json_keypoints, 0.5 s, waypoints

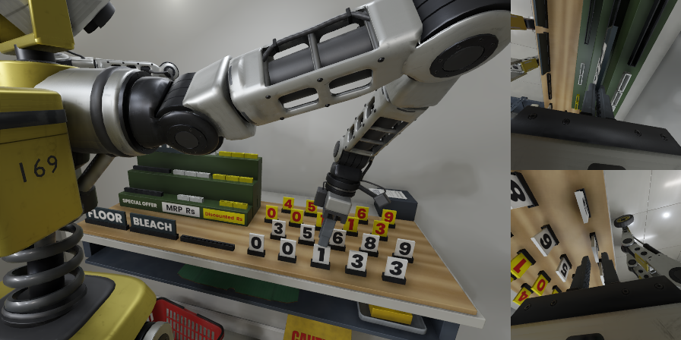R 223 -455 93, 3 17 -98, -98 17 0, 22. L 510 10 265, -2 -9 -100, 98 -17 0, 5. Base. Camera -298 -344 399, 96 10 -28, 11 -99 2
{"right": {"points": [218.9, -476.0, 210.9, 243.1, -458.9, 92.8, 202.2, -451.7, 92.7]}, "left": {"points": [512.3, 20.7, 384.9, 522.3, 8.0, 265.4, 497.9, 12.3, 265.4]}, "base": [0.0, 0.0, 0.000]}

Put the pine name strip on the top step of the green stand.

{"left": {"points": [583.9, 99.4, 403.9, 592.1, 87.4, 284.4, 572.1, 90.9, 284.3]}}
